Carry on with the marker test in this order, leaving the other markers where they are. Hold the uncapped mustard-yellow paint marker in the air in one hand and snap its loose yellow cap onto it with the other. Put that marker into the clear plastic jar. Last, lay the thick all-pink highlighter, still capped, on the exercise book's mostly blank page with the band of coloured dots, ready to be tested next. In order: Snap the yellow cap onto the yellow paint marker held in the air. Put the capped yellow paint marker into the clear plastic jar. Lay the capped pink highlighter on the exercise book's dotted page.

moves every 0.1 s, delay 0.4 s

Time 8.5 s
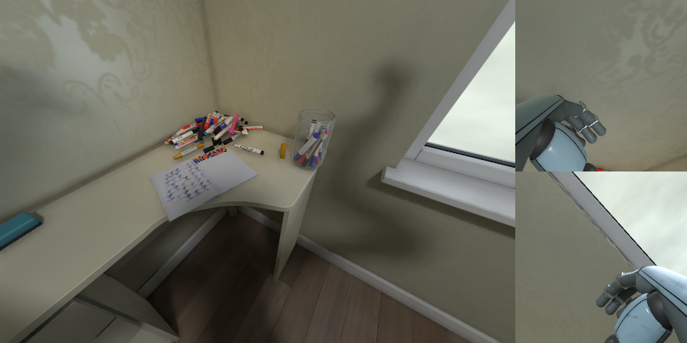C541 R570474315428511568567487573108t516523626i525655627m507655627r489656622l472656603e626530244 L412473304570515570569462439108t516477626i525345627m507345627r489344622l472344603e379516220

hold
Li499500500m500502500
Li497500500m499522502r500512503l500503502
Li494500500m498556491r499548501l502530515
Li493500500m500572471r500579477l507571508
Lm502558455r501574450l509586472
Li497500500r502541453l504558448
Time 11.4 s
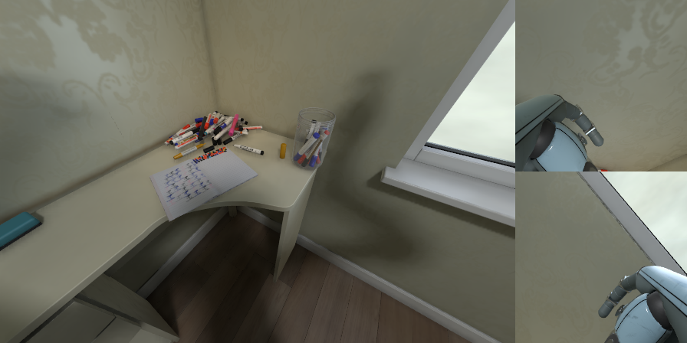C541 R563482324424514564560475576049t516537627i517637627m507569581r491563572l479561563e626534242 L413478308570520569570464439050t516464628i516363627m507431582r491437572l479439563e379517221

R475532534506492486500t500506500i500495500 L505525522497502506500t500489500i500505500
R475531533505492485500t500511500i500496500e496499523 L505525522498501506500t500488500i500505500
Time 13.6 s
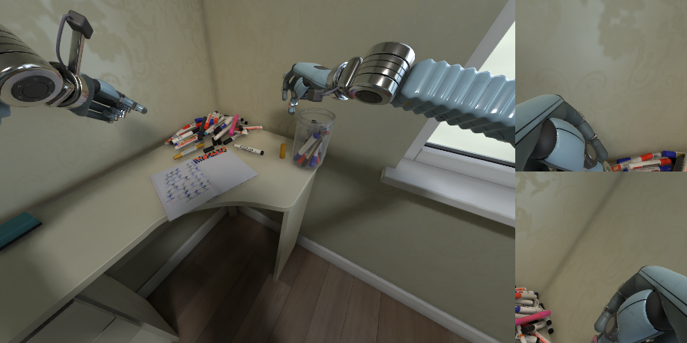C541 R522544375481593531469464588014t517560628i516612627m507569581r491563569l479561560e607529287 L423543361554567551576488436012t517437627i516386627m506430581r490437572l479439562e386539257

R492513504495503483500 L505527520498501507500
R493514504495503483500 L505528517498501507500
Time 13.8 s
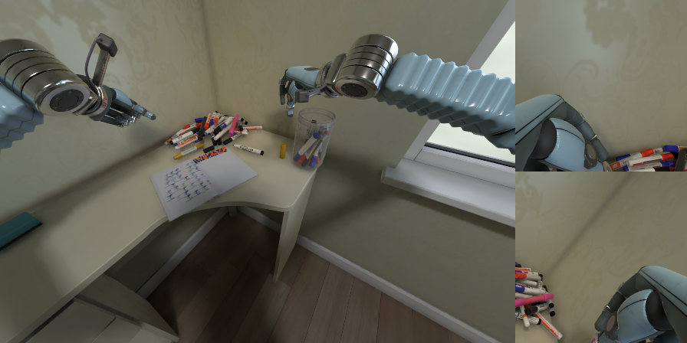C541 R521547376494596527467472590014t517562627i516615627m507569581r491563571l480561562e603529292 L424549366551570549575490435012t517437627i516387627m506430581r490437572l479439562e388542260

R494516505494504483500 L504529514498501506500
R497521505495503483500 L502529510498501506500
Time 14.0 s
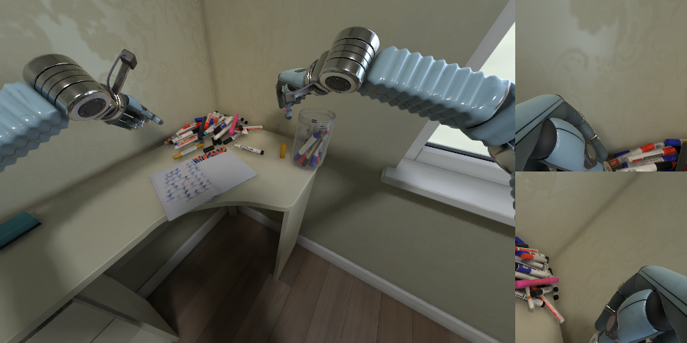C541 R520549377507597523467481592013t517562627i516615627m507569581r491563571l480561562e598529297 L425555371549574547575492434012t517437627i516387627m506430581r490437572l479439562e391543264

R502530504496501485500 L501526505498501505500e505507504
R506534504496500488500 L502521502498501504500e503504502
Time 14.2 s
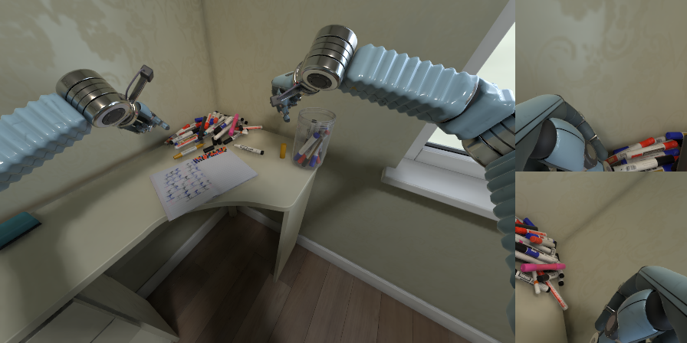C541 R519552377520596519467489594013t517562627i516615627m507569581r491563572l480561562e592529302 L426561375545577545575495434012t517437627i516387627m506430581r490437572l479439562e393545267

R507528502497500492500 L501514500499500503500
R505518501499499496500 L500509499499500502500
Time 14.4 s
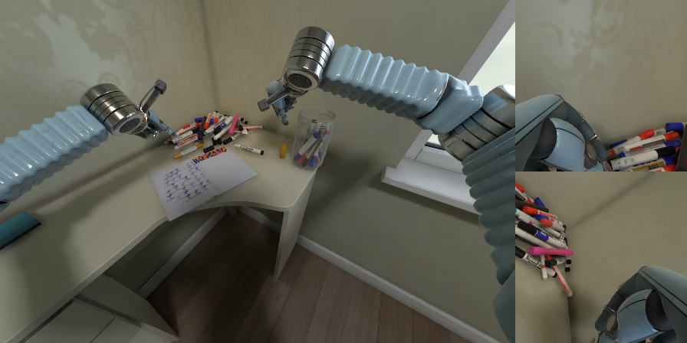C541 R518556378533593513469497595013t517562627i516615627m507569581r491563572l480561562e585528306 L427568378542580543574497433012t517437627i516387627m506430581r490437572l479439562e396548270

R503508500
hold
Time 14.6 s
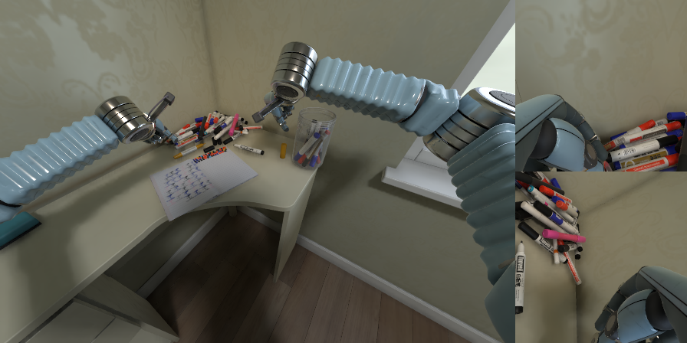C541 R520563379543590510470504595013t517562627i516615627m507569581r491563572l480561562e581530308 L427573379539582541574499432012t517437627i516387627m506430581r490437572l479439562e397550271

hold
hold
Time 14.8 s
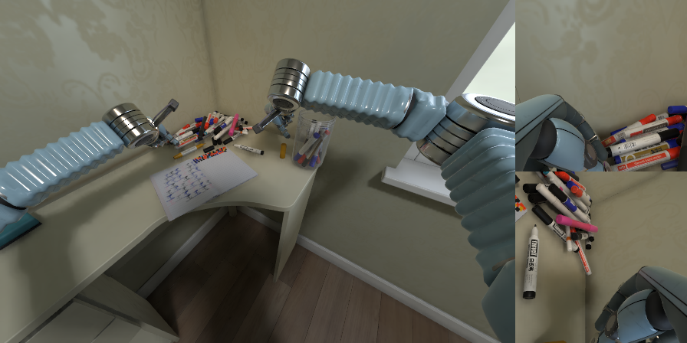C541 R521569380548587509470507595013t517562627i516615627m507569581r491563572l480561562e580532309 L427577379537584540574500432012t517437627i516387627m506430581r490437572l479439562e398551271

hold
hold
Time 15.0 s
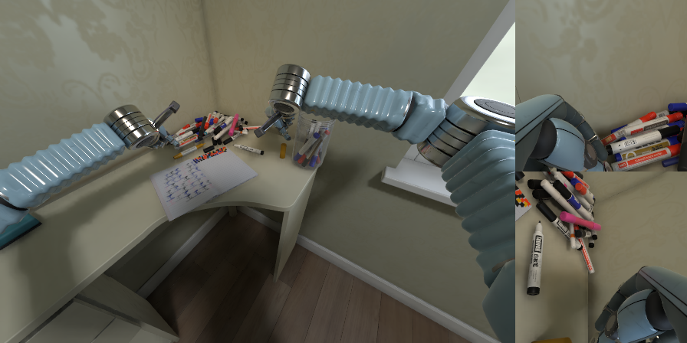C541 R522570380548587509469507595013t517562627i516615627m507569581r491563572l480561562e581532309 L427577379537584540574500432012t517437627i516387627m506430581r490437572l479439562e398551271

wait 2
R500508499 L502508497
R501518499 L503518495
R501526500 L503526495
R500526500 L502527496
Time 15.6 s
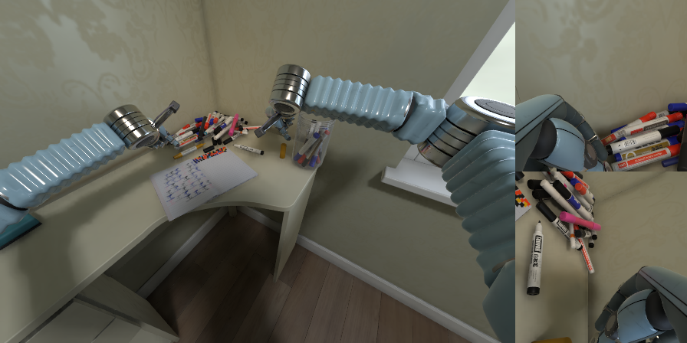C541 R522570380548587509469507595013t517562627i516615627m507569581r491563572l480561562e581533309 L427577379537584540574500432012t517437627i516387627m506430581r490437572l479439562e398551271

R500522500 L501522497501499500500
R500517500 L500515499
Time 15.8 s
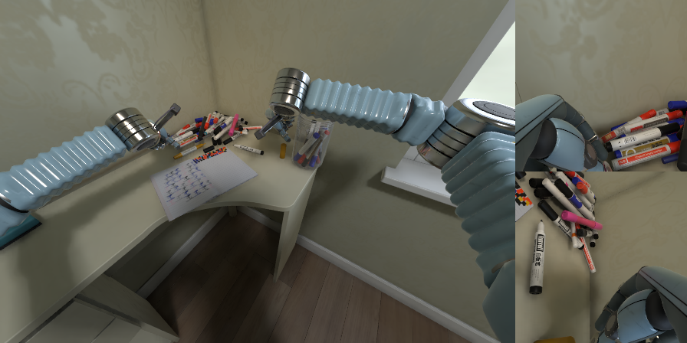C541 R522573380548587509469507595013t517562627i516615627m507569581r491563572l480561562e581533309 L428579378537584540574500432012t517437627i516387627m506430581r490437572l479439562e398552271

R501509499 L501508499500500500500
hold
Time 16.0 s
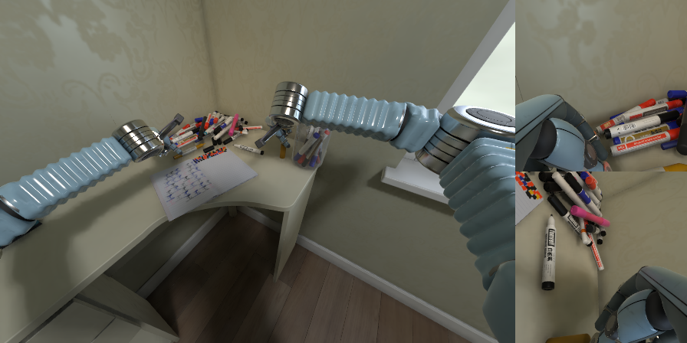C541 R522579380548587509469507595013t517562627i516615627m507569581r491563572l480561562e581536308 L428585377537584540574500432012t517437627i516387627m506430581r490437572l479439562e398555270

R501502499500500499500
L500501500
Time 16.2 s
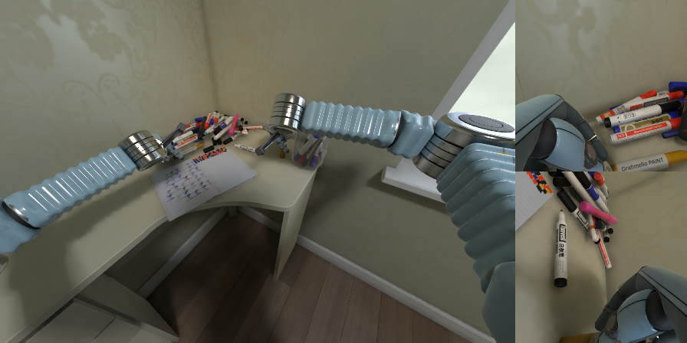C541 R522583380548587509469507595013t517562627i516615627m507569581r491563572l480561562e581538308 L428590376536584541574500433012t517437627i516387627m506430581r490437572l479439562e398558269

hold
Rt499505499i500495500 Lt500496499i500505500
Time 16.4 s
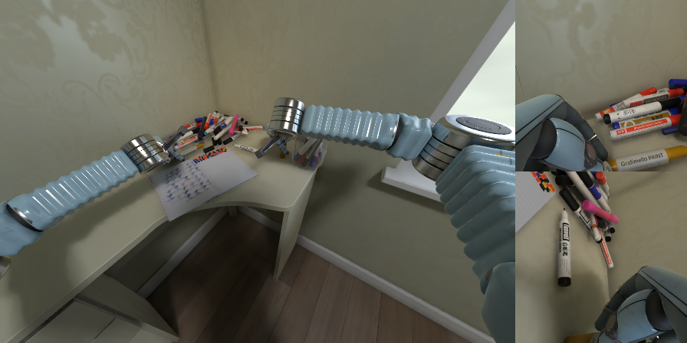C541 R522584380548587509469507595013t517562627i516615627m507569581r491563572l480561562e581539309 L428591377537584541574501433012t517437627i516386627m506430581r490437572l479439562e398559269

R500502500
Rt499500500i500495500 Li500505500
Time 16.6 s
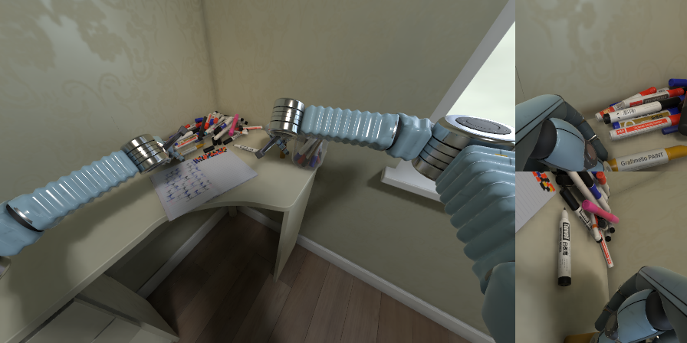C541 R522584380548587510469507595013t517562627i516615627m507569581r491563572l480561562e581539309 L428591377537584541574501433012t517437627i516386627m506430581r490437572l479439562e398559269

Ri500495500 Lt499495502i500505501
Ri500495500 Lt499495500
Ri500495500 L500501500t499494499i500505500
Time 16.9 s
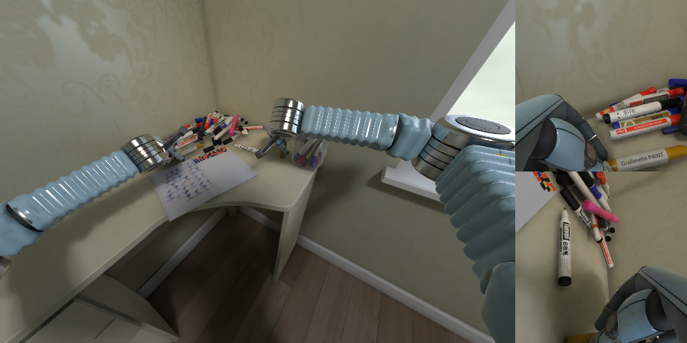C541 R522584380548587510469507595012t517563627i516614627m507569581r491563572l480561562e581539309 L428591377537584541574501433011t517436627i516387627m506430581r490437572l479439562e398559269

Ri500495500 Lt499496498i500505500
R501502499i501495500
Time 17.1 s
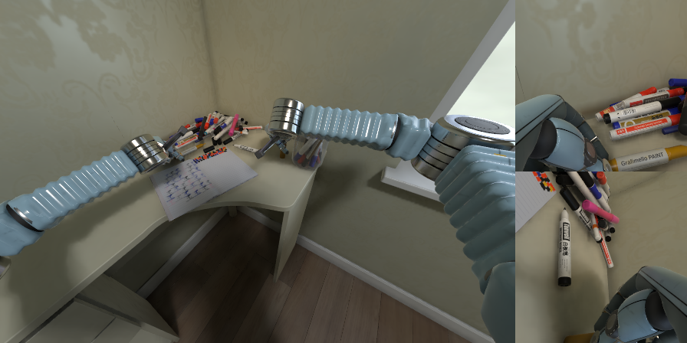C541 R522584380548587510469507595009t517565627i516611627m507569581r491563572l480561562e581539309 L428591377537584541574501433007t517434627i516390627m507430581r490437572l479439562e398559269

Ri501495500 Li500505500
Ri501495500
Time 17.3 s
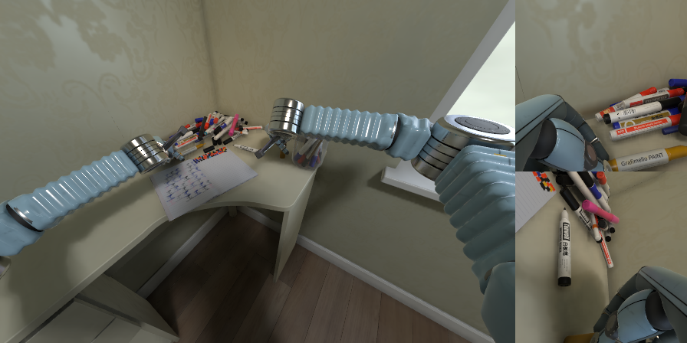C541 R522584380548587510469507595009t517563627i516608627m507569581r491563572l480561562e581539309 L428591377537584541574501433002t517430628i516392628m506431582r490437572l479439562e398559269

Ri500495500 Li501505500
Rt499506499i500493498m500500499r500500498l500500499 Lt499502502
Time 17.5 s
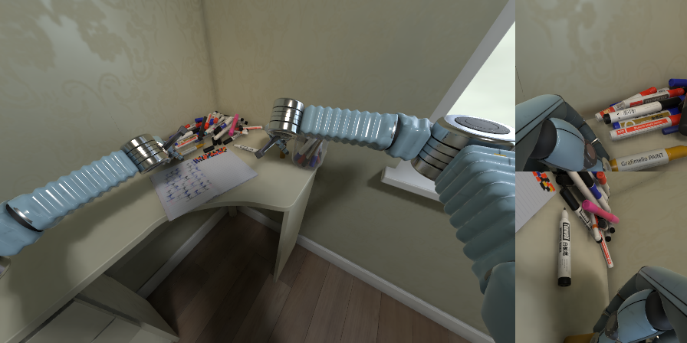C541 R522584380548587510469507595008t517563627i516606627m507569581r491563572l480561562e581539309 L428591377537584541574501433000t517429627i516394627m507431581r490437572l479439562e398559269

Rt500513498i502485495m500499496r500500496l500500497 Lt498504501i500501500
Rt500519497i504479493l501500496 Lt498498500i500507498m501499498r500500498l501500499
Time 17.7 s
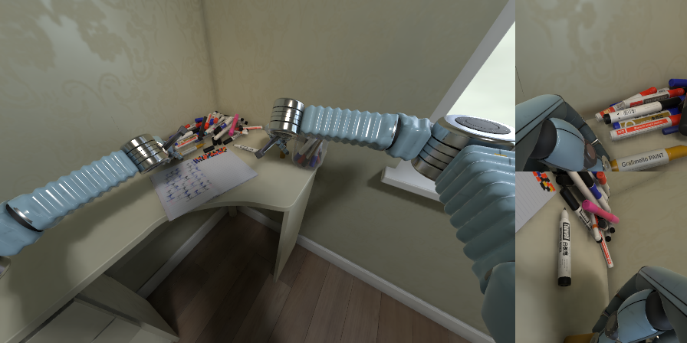C541 R522584380548587510469507595007t517563627i517604627m507569581r491563572l480561562e581539309 L428591377537584541574501433000t517428627i517395628m507431581r490437572l479439562e398559269

Rm500499496r500500496l501500496 Lt499490497i502515495m501501496r500500496l501500497
Rt499517496i504477493m500499496r499500496l501500497 Lt499484495i503521493l501500496
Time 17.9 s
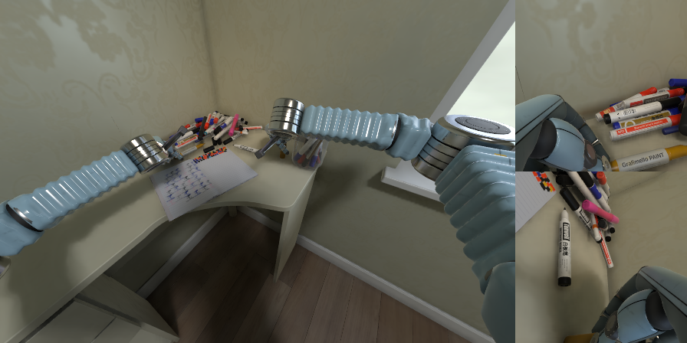C541 R522584380548587510469507595006t517563627i517603628m507569581r491563572l480561562e581539309 L428591377537584541574501433000t518426627i517396627m507432582r490437572l479439562e398559269

Rr499500496l501500497 Lm500501496r500500496l501500496
Rm501499496r499500496l500500497 Lt499480491i504523494m500501496r500500496l501500497
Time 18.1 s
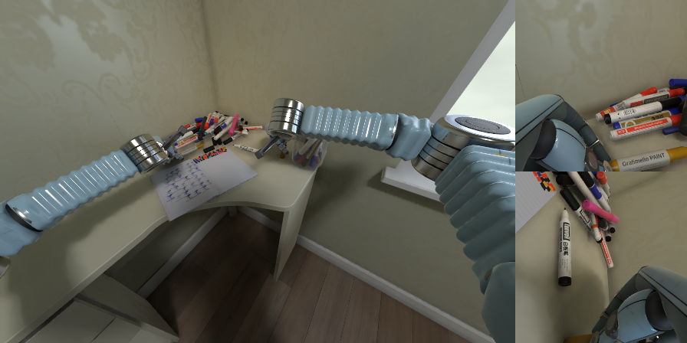C541 R522584380548587510469507595002t517566627i517601627m507569580r491563570l479561561e581539309 L428591377537584541574500433000t518427628i517397628m506432582r490437572l479439562e398559269

Ri502477492m502499496r500500496l500500497 Lt499479491m500501496r500500496l501500497
Rm501499496r500500496l500500497 Lm501501496r500500496l500500497
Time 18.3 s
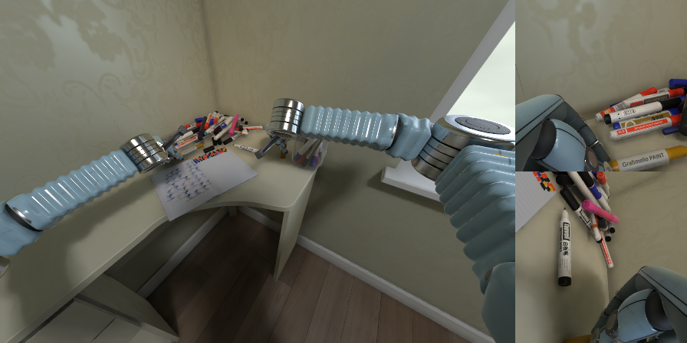C541 R522584380548587510469506595000t518570627i518601627m507568579r491562567l480561558e581539309 L428591376537584541574500433000t518426628i517399626m507431581r490437570l479439561e398559269

Lt500481491i501524492r499500496l500500497
R500500499t501518494i502479493m501499496r499501498l500501497 L499501499
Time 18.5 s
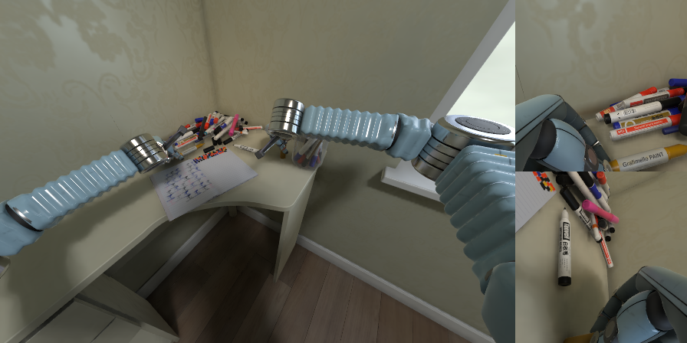C541 R522584380548587510469506595000t518570628i519600627m506566578r491562565l479561556e581539309 L428591376537584541574500433000t518426628i517400626m507431581r491438568l479439558e398559269

R498491499 L497499497t501481492r500500497l500499497
R495481499m501499496r499502498 L495497494
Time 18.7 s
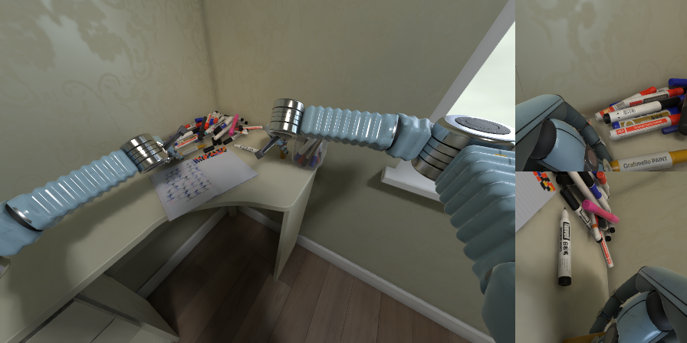C541 R522584380548587510469506595000t517569628i520599627m506566576r491562563l479561554e581539309 L428591376537584541574500433000t518425627i521400627m506431580r491438565l479439556e398559269

R491466499499500502500t503516495i492483494 L494494491t500483493i504522493m500501496r500499498l500499498e492493493
R489455499498500504500t504512496i490488496m501499496r500502498 L494492489t499487495i503517496r499499498l500499498
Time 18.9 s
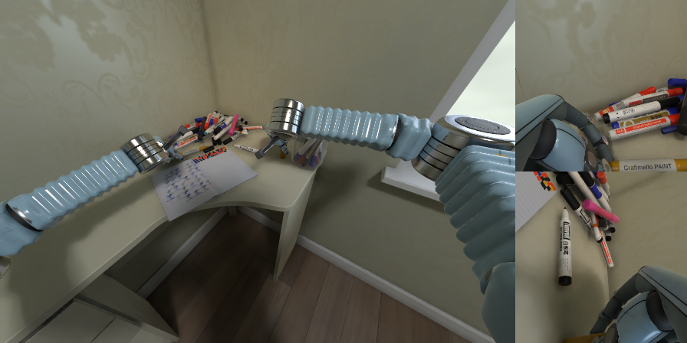C541 R522584380548587510469507595000t517569628i519598626m506566575r491562560l479561553e581539309 L428591376537584541574500433000t517424627i520400628m506431580r491438563l479439554e398559269

R488453501496500508500t505507497i492491497l501501499 L494491488t499490497i502512498l500499498
R488458504494501512500t503508497i499492498m501500496r500502499l501500499 L494490488i502512497m501501496r499498498
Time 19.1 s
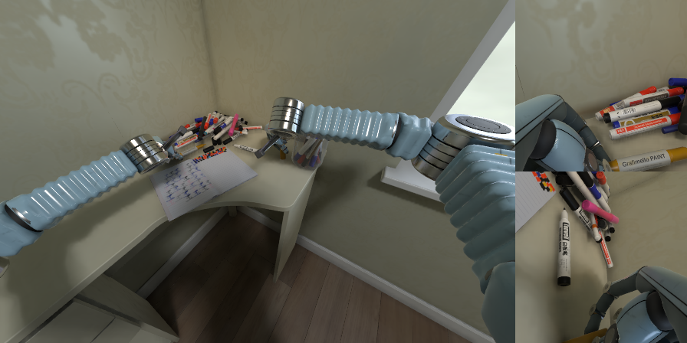C541 R522583380548587509469507595000t516569628i529596627m506566574r490562559l478562551e581538309 L428591376537584540574500433000t518425627i517400627m507432580r490438561l479439553e398559268

R490467506492501514500m501500497 L499483489501501499500
R492475507492501515500m500501497 L504476490r500498499
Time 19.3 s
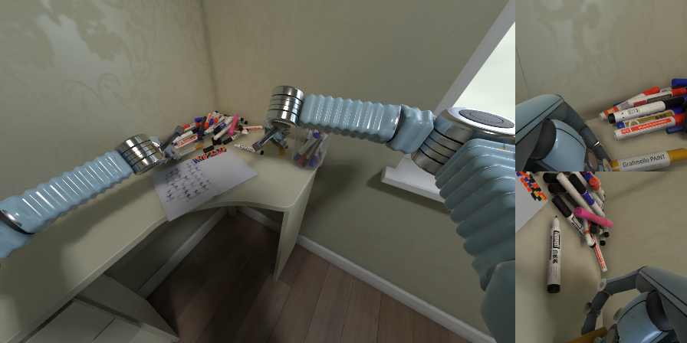C541 R520576380547588509469507595000t515569628i527597627m506566573r490563558l478562551e580535309 L427590374537584541574500433000t518425627i517400627m507432580r491438560l478438552e396558267

R493479507492501516500 L509474491502501498500
R493480507492500517500 L514474492503502496500t499488495i502515496l501501500
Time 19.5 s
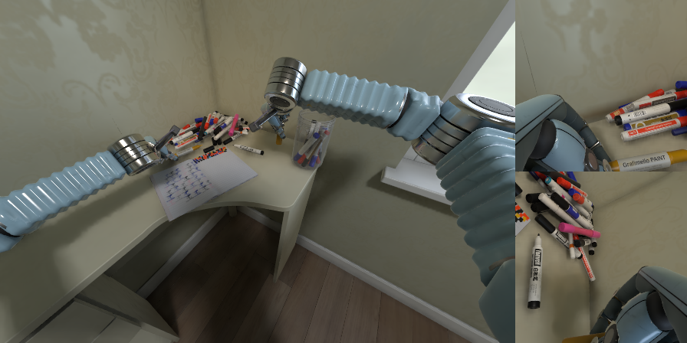C541 R517566380543590506469508595000t518568628i518598627m507566571r490564557l478563551e578531310 L425588372537584541574500433000t518425627i517399628m506432579r490438559l478437551e394557265

R493481507493500517500t500508498m500502499 L518476492504502495500t499486494i503517495e498492500
R493481507493501516500 L521478492504503494500t499490496i502513497
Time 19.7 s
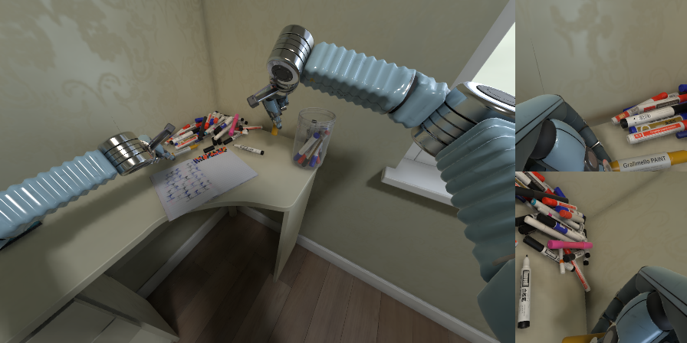C541 R514559381533594500468511594000t519568628i517599627m508566569r490565557l478563550e577528310 L425585369537583541574500432000t518426627i517399628m507432579r490437557l478437550e392555263

R493481507492501516500 L524481493505503493500l501500500
R492481507492501516500 L525482493506503493500
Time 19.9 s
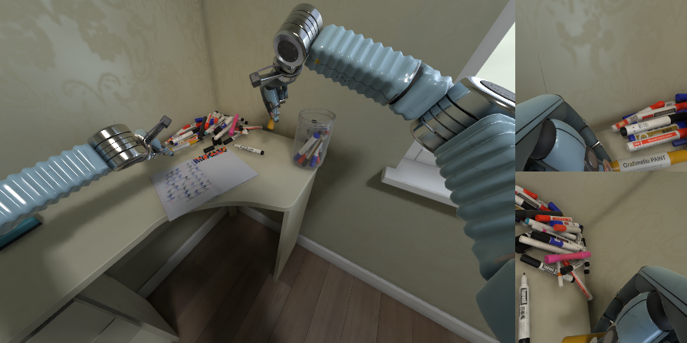C541 R512554382521597494468513594000t519568628i517599627m507567567r490565557l478563550e576527311 L427579367539582542573500432000t518426627i517399628m507432579r490436557l478437550e391553262

R493481507492501516500 L526483493506504493500
R493482507492501516500 L525484494506504493500
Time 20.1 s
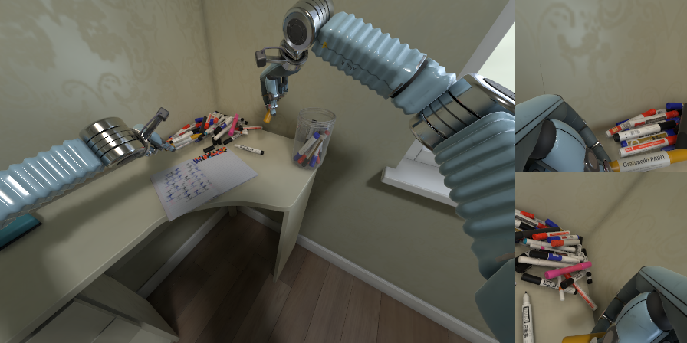C541 R510550383509599488466514593000t519568628i517599627m507567567r490565557l478563550e575526311 L431573365542579544572500431000t519425627i517399628m507432579r490436557l478437550e391552262

R492485505492501516500 L524485494505504493500
R489490502492501516500 L524485494505503493500e503501504
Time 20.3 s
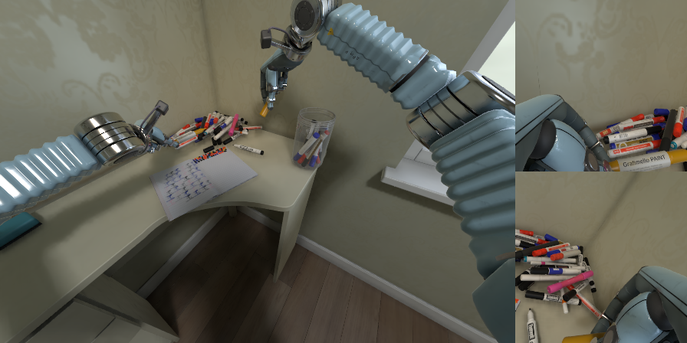C541 R507546385496598481465516592000t519568628i517599627m507568566r490565557l478563550e573526311 L436569364547575546571499429000t519425627i517399628m507433579r490436557l478438550e391551262

R486496497493501515500 L520487495505503494500
R484502493493501514500 L517489496504503495500
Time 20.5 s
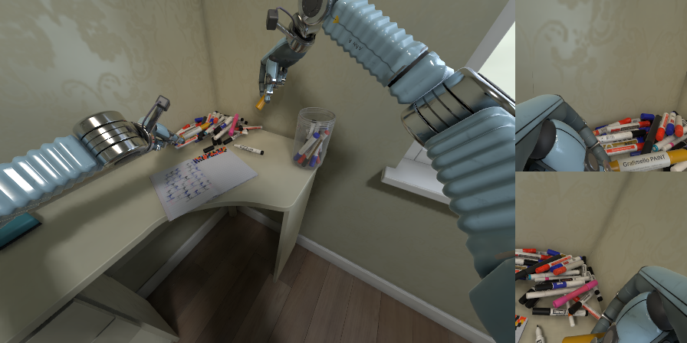C541 R505542386484596475463518591000t519568628i517599627m507568566r490565557l478563550e571525312 L442565363552571548569499427000t519425627i517399628m507433579r491436557l478437550e391552263

R486506493495500510500 L512492497503502496500
R490505494497500507500 L508495498
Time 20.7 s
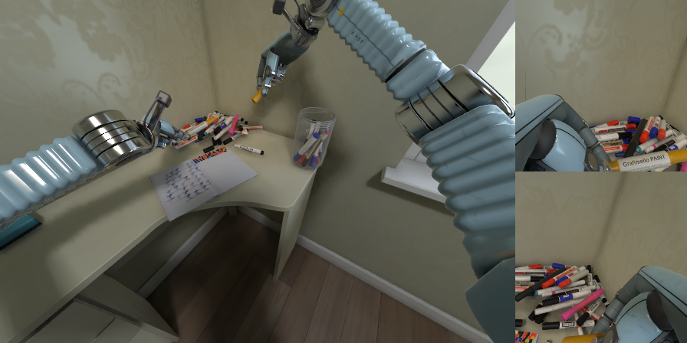C541 R503538387473591469461519590000t519568628i517599627m507568566r490565557l478563550e569525313 L448561361557566549566498425000t519425627i517399628m507433579r491436557l478437550e392553263

R495502496498500504500 L504497499501501499500
hold
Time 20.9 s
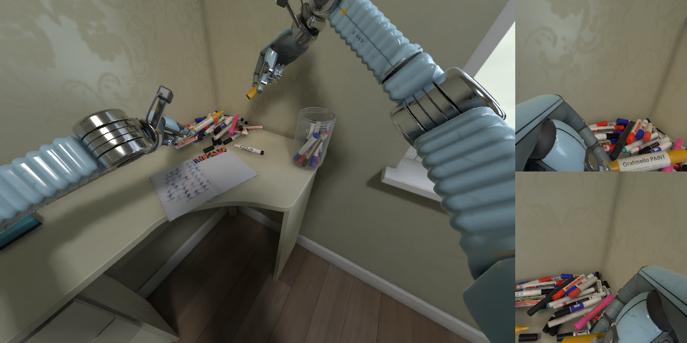C541 R499537387462585464460520589000t519568628i517599627m507568566r490565557l478563550e568526313 L452558360561561550565498424000t519425627i517399628m507433579r491436557l478437550e393553264

Rt499508497l500500501
L499500499
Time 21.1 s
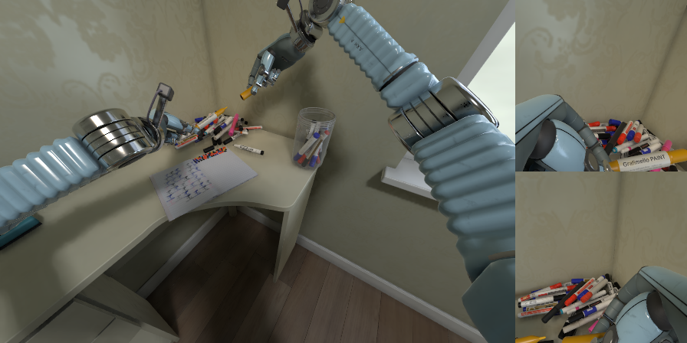C541 R496538385456580461458520589000t519568628i517599627m507568566r490565557l478563550e569529313 L455556360564558551564498423000t519425627i517399628m507433579r491436557l478437550e393554265

R499501500
R495503502499497500500
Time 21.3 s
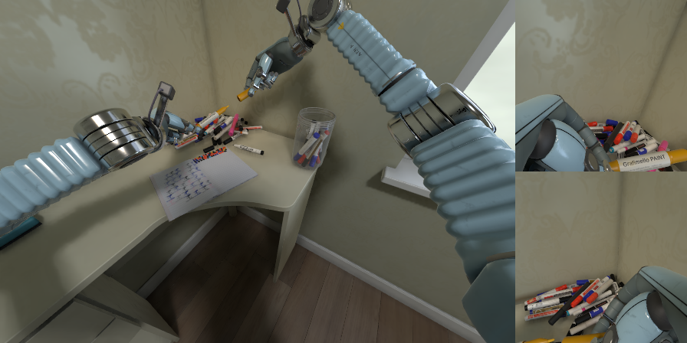C541 R494539384453578459458520588000t519568628i517599627m507568566r490565557l478563550e569531313 L456556360564557551563498423000t519425627i517399628m507433579r491436557l478437550e394554265

R491506505498494500500
R487508507497492499500t501509498i502490498l501500500 L500500500
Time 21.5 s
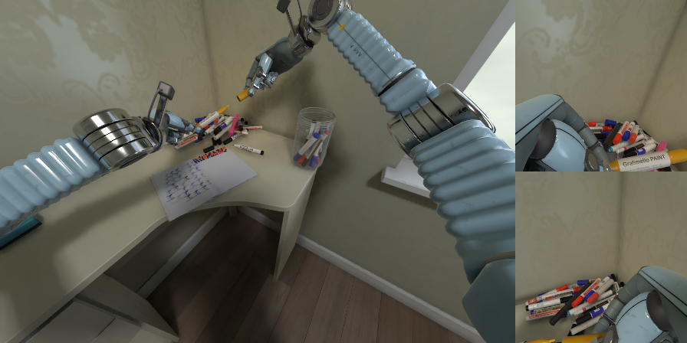C541 R494539384453578459457520588000t519568628i517599627m507568566r490565557l478563550e569531313 L456556360565557551563498422000t519425627i517399628m507433579r491436557l478437550e394554265

R486508506497492499500t501511497i502488497
R486508503497493499500t501513497i503486496
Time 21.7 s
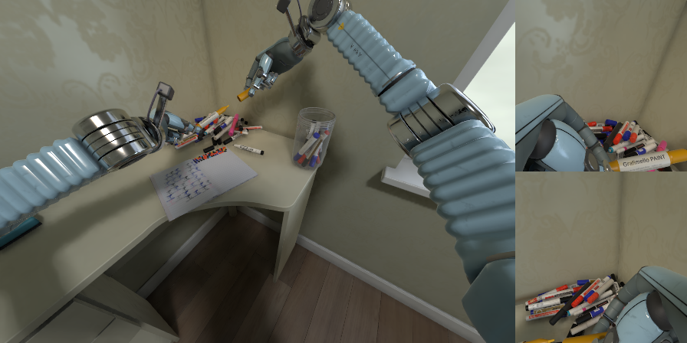C541 R494539384453578459457520588000t518568627i517599627m507568566r490565557l478563551e569531313 L456556360565557551563498422000t519425627i517399628m507433579r491436557l478437550e393554265

R487507500498494500500t501515496i503483495
R488506496t501516496i503481494
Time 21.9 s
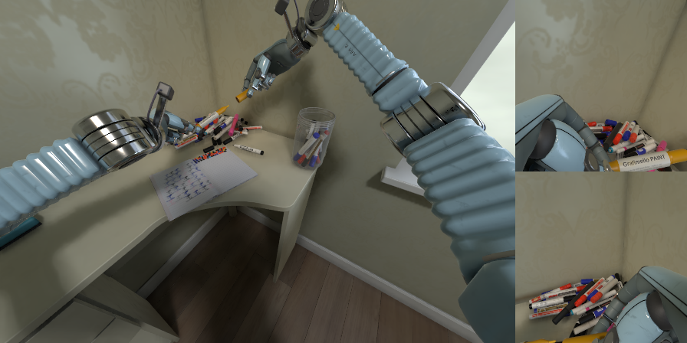C541 R492540385455577456454522586000t518568627i517599627m507568566r490565557l478563551e565530314 L456556360564557551563498422000t519425627i517399628m507433579r491436557l478437550e393554265

R489504492t501518495i503479493 Lt497491497i502513496
R490504490t501518494
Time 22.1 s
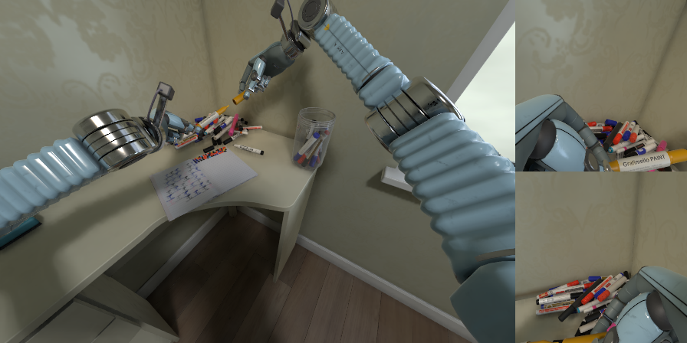C541 R490542386458576451448524582000t518568628i517599628m507568566r490565557l478563551e558528316 L456556360564557551563498422000t519425627i517399628m507433579r491436557l478437550e394554265

R490505490t501516495i504482494m500500499
R489504491t501518494i504479493
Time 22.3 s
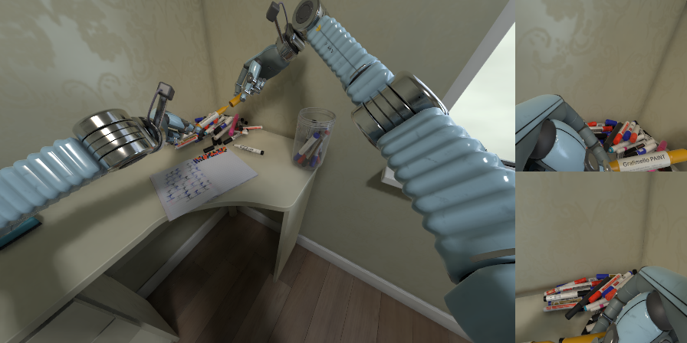C541 R487544386461575447444526579000t518569628i518599628m507569566r490565557l478563551e553527316 L456556360564557551563498422000t519425627i517399628m507433579r491436557l478437550e394554265

R490504491t501516495i503481494
R492503492t501514495i502483494l501500499
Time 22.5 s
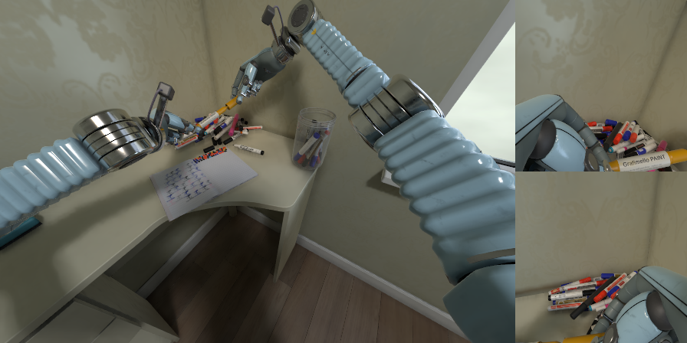C541 R484545385461575447444526579000t518569628i517599627m507569566r490565557l478563551e553529316 L456556360565557551563498422000t519425627i517399628m507433579r491436557l478437550e394554265

R495502495t501511496i502487496
R496501496t501508497i502491498
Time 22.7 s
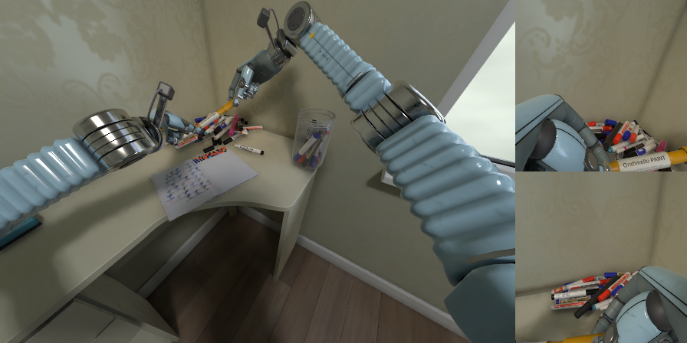C541 R482546382461576448444526579000t517569628i517599627m507569566r490565557l478563551e555531316 L456556360565557551563498422000t518426627i517400628m507433579r491436557l478437550e394554265

R496501496t501508497
Rt501509497i502490498 Lt498489496i502514496
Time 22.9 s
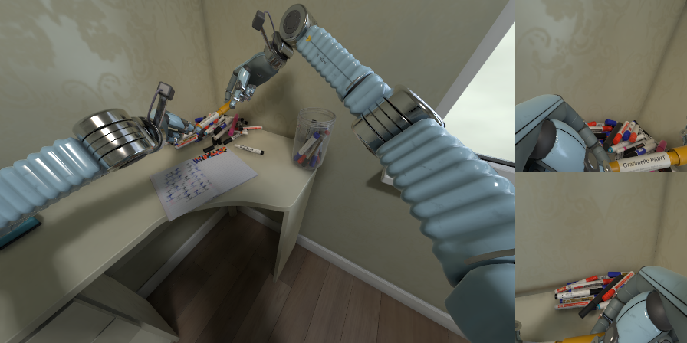C541 R479547381461576448444526579000t517569628i517599627m507569566r490565557l478563551e556532316 L456556360565557551563498422000t518426627i517400628m507433579r491436557l478437550e394554265

Rt501511497i502487497 Lt498487495i503516495
Rt501513497i502485496 Lt499485494i504518494
